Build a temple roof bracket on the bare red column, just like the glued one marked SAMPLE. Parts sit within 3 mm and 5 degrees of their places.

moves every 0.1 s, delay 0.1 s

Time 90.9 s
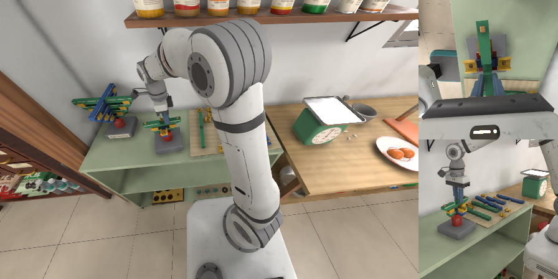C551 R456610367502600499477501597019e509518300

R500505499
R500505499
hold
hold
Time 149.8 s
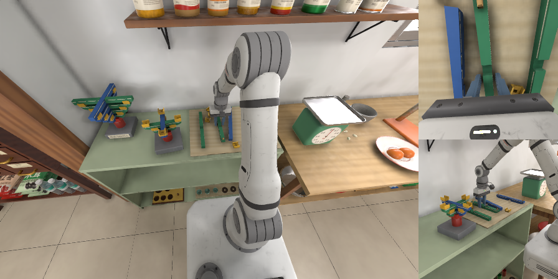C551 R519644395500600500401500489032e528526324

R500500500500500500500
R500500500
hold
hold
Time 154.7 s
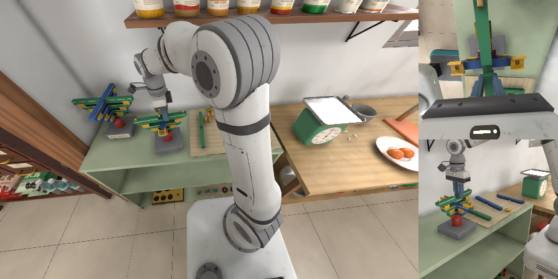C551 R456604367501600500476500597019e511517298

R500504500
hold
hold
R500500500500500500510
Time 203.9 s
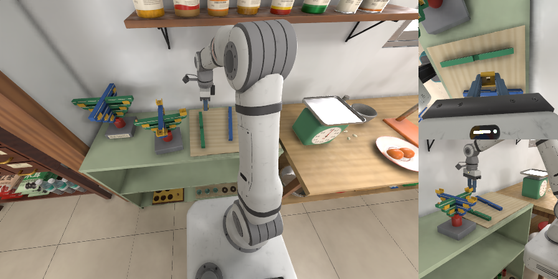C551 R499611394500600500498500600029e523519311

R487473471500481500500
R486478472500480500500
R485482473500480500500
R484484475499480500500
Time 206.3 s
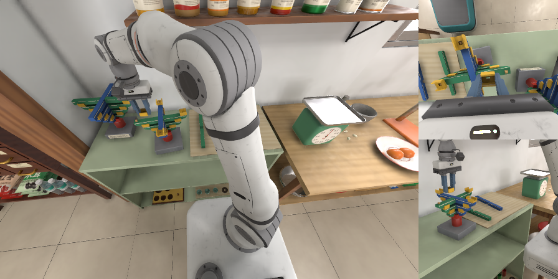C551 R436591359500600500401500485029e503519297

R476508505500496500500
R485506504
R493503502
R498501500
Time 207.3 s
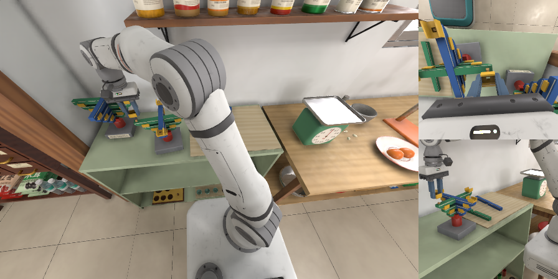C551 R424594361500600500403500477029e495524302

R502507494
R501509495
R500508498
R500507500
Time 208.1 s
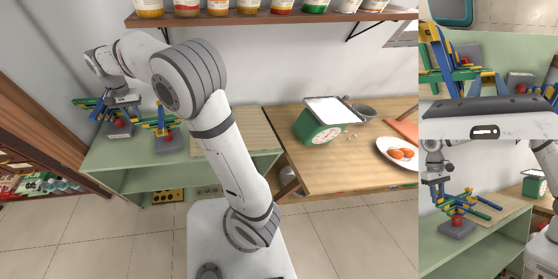C551 R425599359500600500403500477029e495524301

R501505500
R501504500
R500501500
hold
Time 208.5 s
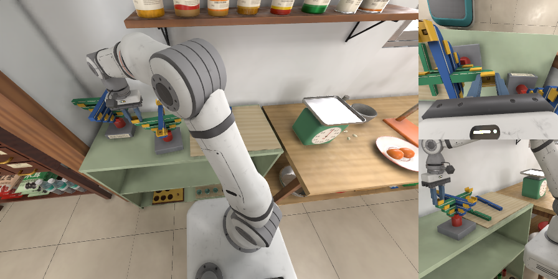C551 R425601360500600500403500477029e495524301

hold
R500500500500500500510
hold
hold
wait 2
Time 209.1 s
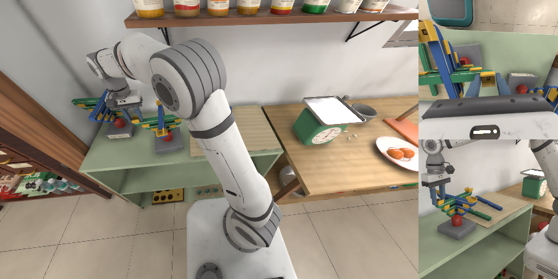C551 R425601360500600500403500477039e495524301

hold
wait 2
R500491500
R501481499
R507469498
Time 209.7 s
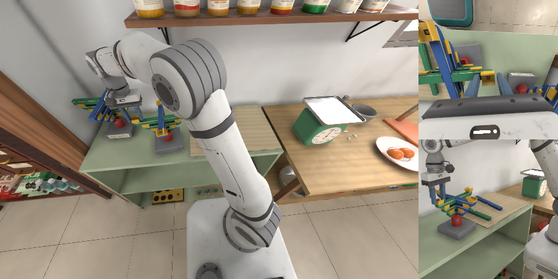C551 R425599360500600500403500477039e495524301

R515462495500500500493
R527461492500501500500
R538465490500502500500
R546471490500502500500
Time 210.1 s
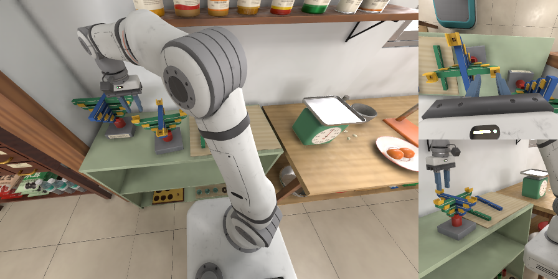C551 R433584357500600500403500478032e501520297

R550477492500502500500
R553485495500503499500
R554490499500503499500
R554497505500503499500
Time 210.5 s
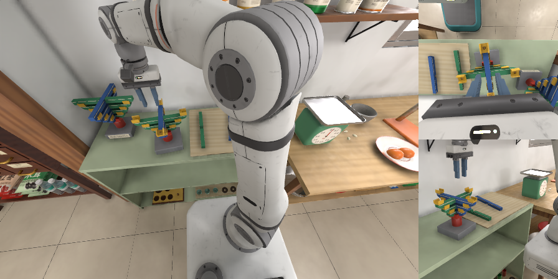C551 R454576354500600501402500481032e516513288

R553502512500503500500
R550510520499503500500
R546517526499503499500
R538524532500503499500
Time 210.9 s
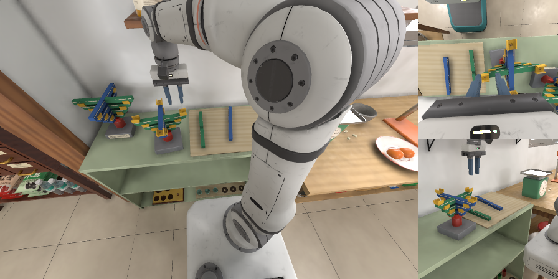C551 R475578360499600500401499485032e526510282

R531529535501503499500
R524535537
R519539537500502499500
R513543535
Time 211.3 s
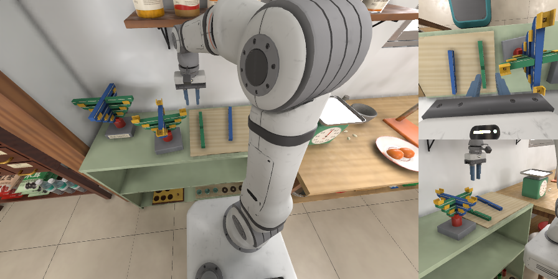C551 R487590374500600500401500489032e526512290

R510545532
R507548527501501500500
R505549523
R503550518
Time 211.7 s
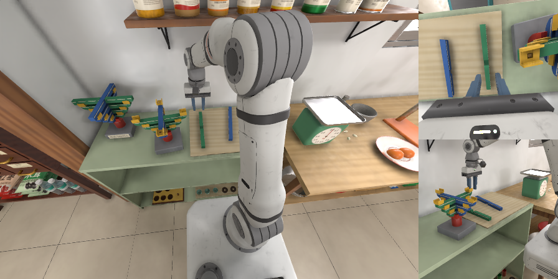C551 R492609386500600499400500491032e522516304

R502549514
R501544508
R501535505
R500525502
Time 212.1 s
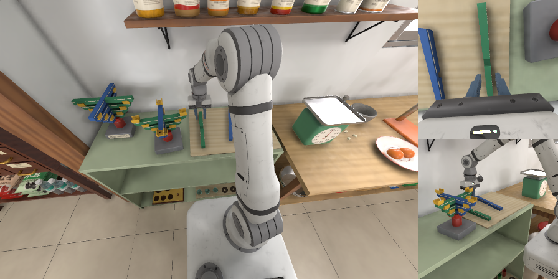C551 R492629391500600500400500491032e519522315

R500516500
R500508500
R500502500
hold
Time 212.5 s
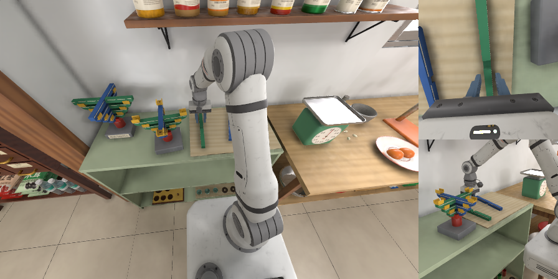C551 R493635392500600500400500491032e518525319

hold
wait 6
R501507500
R501514501
R501519501
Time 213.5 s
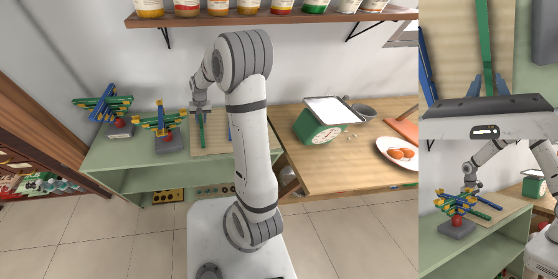C551 R493636392500600500400500491032e518525319

R500518501
R500514500
R500510499
hold
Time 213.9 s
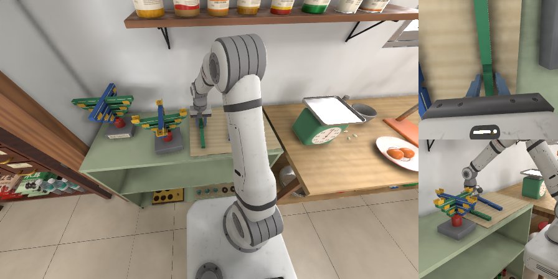C551 R493643392500600500400500491032e517527323

R500501500
hold
R500500500500500500468
hold
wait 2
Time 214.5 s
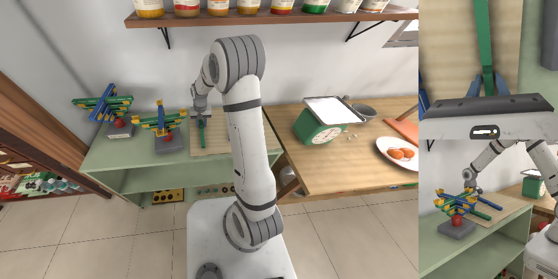C551 R493644392500600500400500491032e517528323

hold
hold
hold
hold
R500490500
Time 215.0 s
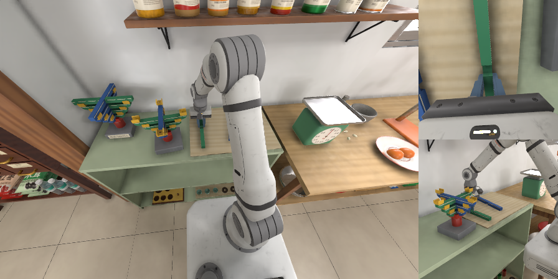C551 R493644392500600500400500491019e517528323

R500479500
R500465498500501500500
R501455494500503500500
R501448488500506500500
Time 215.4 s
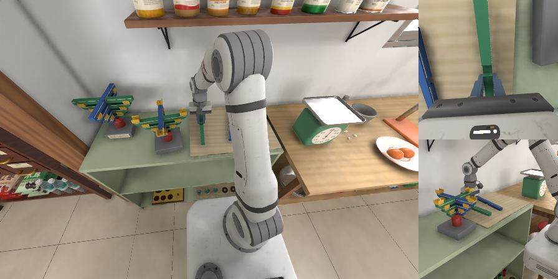C551 R493634391500600500400500492019e518525319

R501446482500509500500
R500449475499512500500
R499451470499515500500
R498456468499518500500
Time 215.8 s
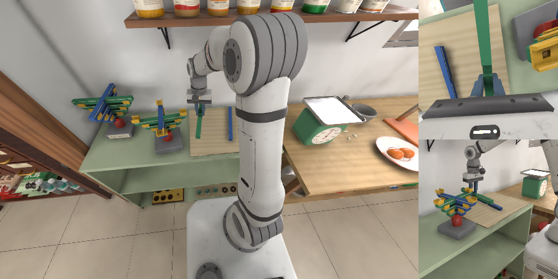C551 R493612383500600500400500506019e522517305

R497462468500519500500
R495468470500520500500
R493472472499520500500
R492476475499520501500
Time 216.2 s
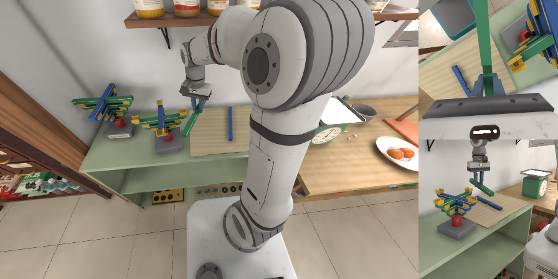C551 R491597370500600501406500533019e526512290

R490480478499520501500
R488482480499520500500
R485484484500520500500
R483486488500520500500
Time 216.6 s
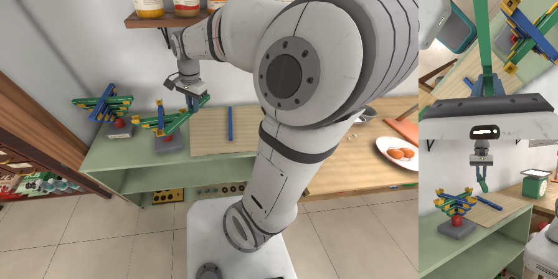C551 R487589361500600500419500559019e529510282

R482488491500520501500
R480490494499520501500
R477491497499520501500
R474494501500520500500
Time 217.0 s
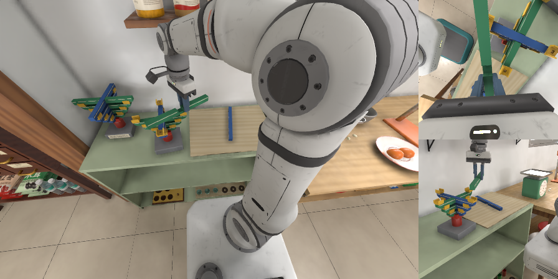C551 R479584358500600500440500580019e528510280

R471496505500520500500
R468499510500519500500
R465502514500518501500
R466507516500514501500
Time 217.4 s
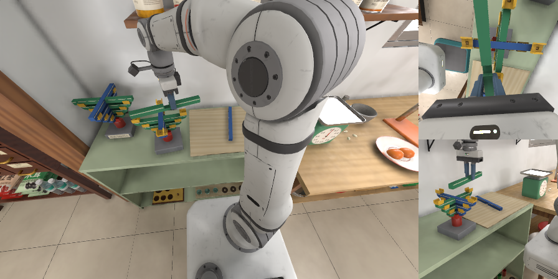C551 R467583361501600500465500593019e522511286

R471510516500510501500
R481511512
R490511506
R496506502500500500500
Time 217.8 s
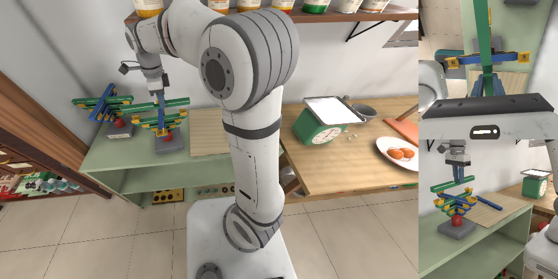C551 R456587366500600500476500597019e514515295

R499502500
hold
hold
hold
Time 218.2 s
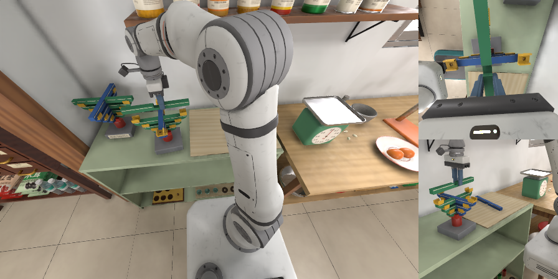C551 R456588367500600500476500597019e513515296

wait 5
R500507500
R500514499500501499500
R499517499
R499515499
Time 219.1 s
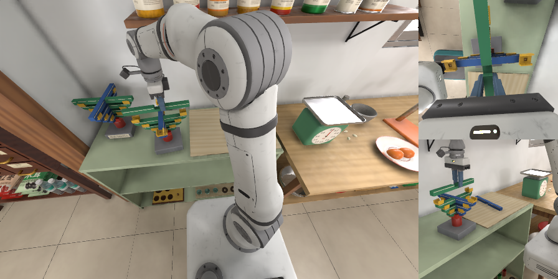C551 R456591367501600500477500597019e513516296

R500511500
R500507500
R500504500
R500504499
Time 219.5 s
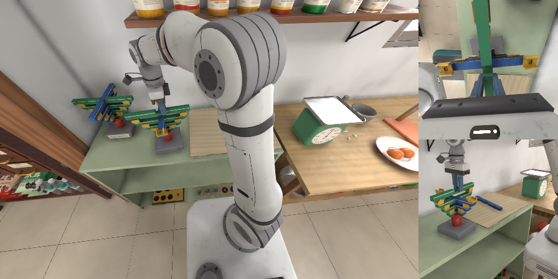C551 R455596367501600500477500597019e512516297

R500505500500499500500
R500505500
R500503500
hold
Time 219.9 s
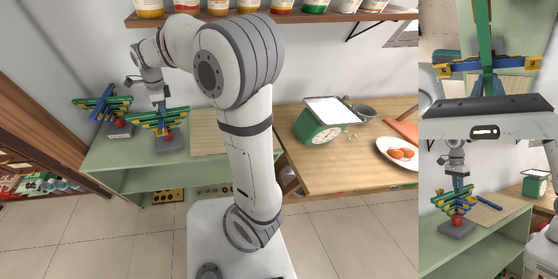C551 R455598367501600500476501597019e511516297

hold
R500500500500500500510
hold
hold
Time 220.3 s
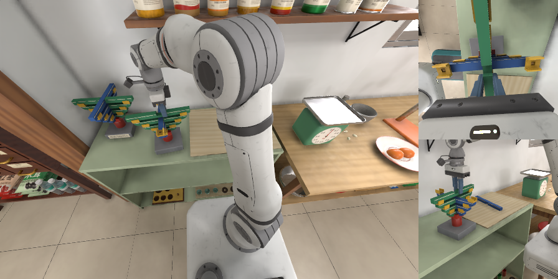C551 R455598367501600500476500597020e511516297

hold
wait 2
R500493500
R501485500
R507481501500497500500
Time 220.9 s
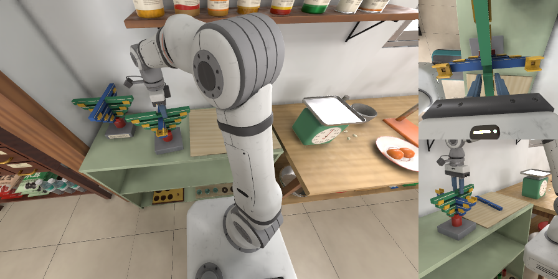C551 R455597367501600500476500597029e512516297

R514482503500493500503
R523486506500488500500
R530489508500484500500
R534493509500482500500
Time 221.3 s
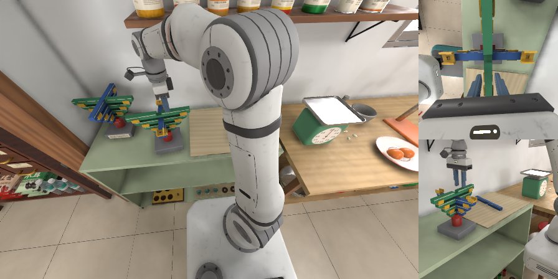C551 R461590368501600500467500594031e515515295

R536496509500481500500
R537500509500481500500
R538501509500481500500
R538503509500481499500
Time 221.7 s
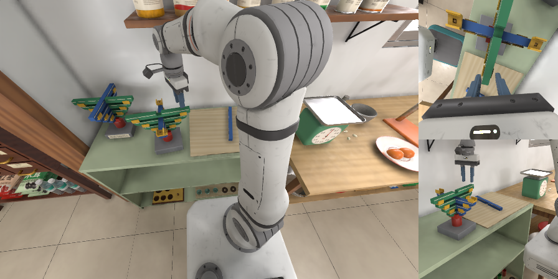C551 R475589371500600500443500582032e521513293

R538505509501481499500
R538507510501481500500
R539509510500481500500
R539512510500481499500
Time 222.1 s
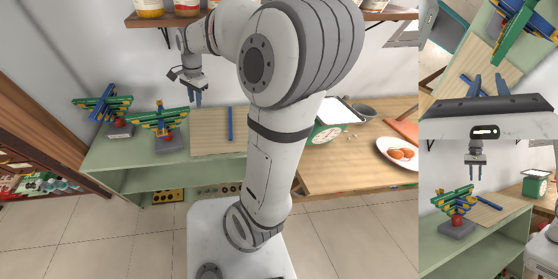C551 R491591375500600501423500564032e526512291

R539514510500481499500
R540517510500481499500
R542521510500481499500
R542526511500481499500
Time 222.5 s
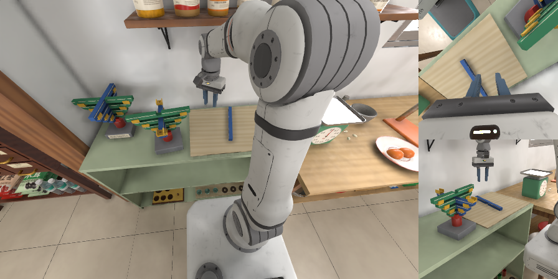C551 R507596379500600500409500540032e530512293

R542530510500482500500
R539536509500485500500
R534541508500488499500
R527544507501492499500
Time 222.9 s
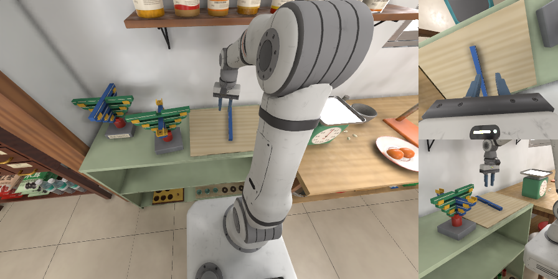C551 R524609383499600500401499516032e533514299

R520545505501495499500
R513540502
R507533501
R503524501
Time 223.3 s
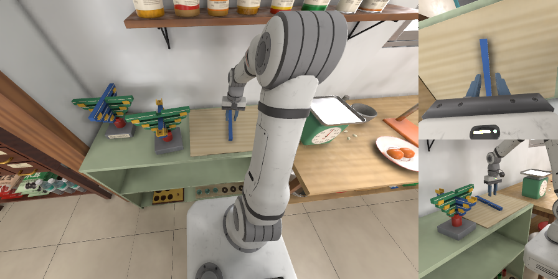C551 R533627385500600500400500508032e535517308

R501516500
R500508500
hold
hold
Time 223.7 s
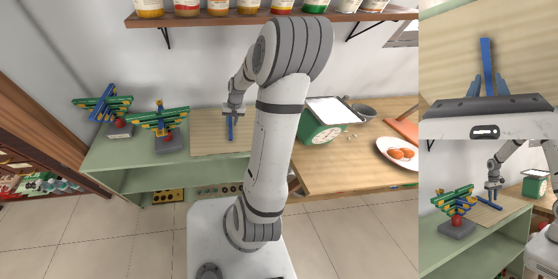C551 R534635385500600500400500508032e535519312

hold
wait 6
R501507500
R501514501
R501518500
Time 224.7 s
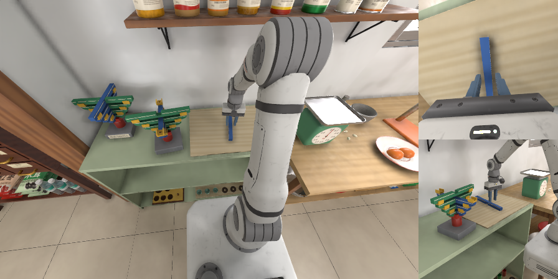C551 R534635386500600500400500508032e535519313

R501518500
R500514499
R500510500
hold
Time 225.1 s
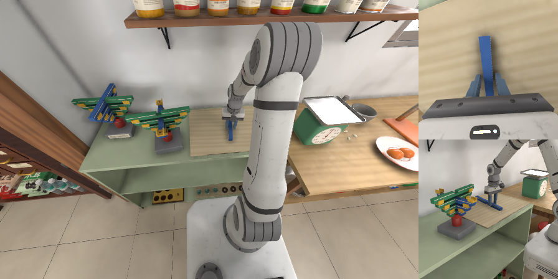C551 R535643386500600500400500508032e535522317

hold
R500500500
R500500500500500500468
hold
hold
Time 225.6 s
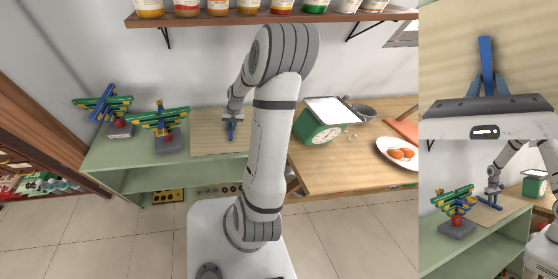C551 R535644386500600500400500508032e535522318

hold
hold
hold
hold
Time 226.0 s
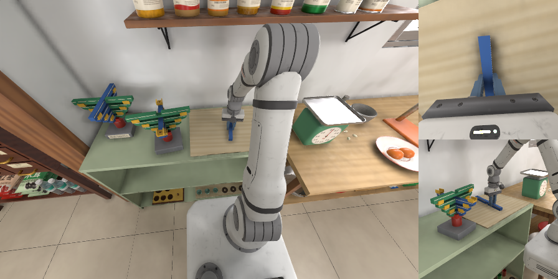C551 R535644386500600500400500508019e535522318

hold
R500491500
R499480500
R497465499
R494454497500499500500
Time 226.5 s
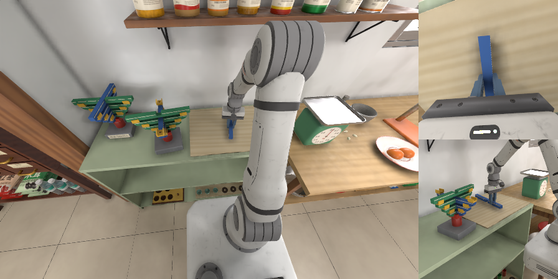C551 R534639386500600500400500508019e535521316

R488448495500498500500
R481448492500497500500
R473451489500497500500
R467454487499496501500
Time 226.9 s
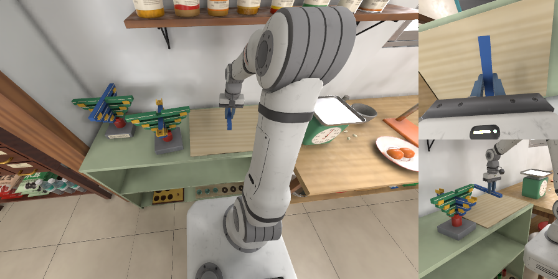C551 R528618383500600501400500505019e534515303

R463458485499495501500
R460462484500495500500
R456466482500495500500
R454469481500494501500
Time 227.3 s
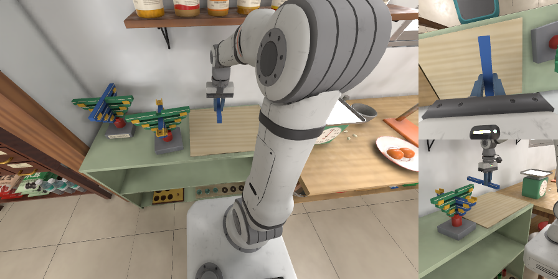C551 R513601377501600500400501498019e531512292

R452473481500494501500
R451476481500494500500
R449479480499494500500
R449482479499494501500
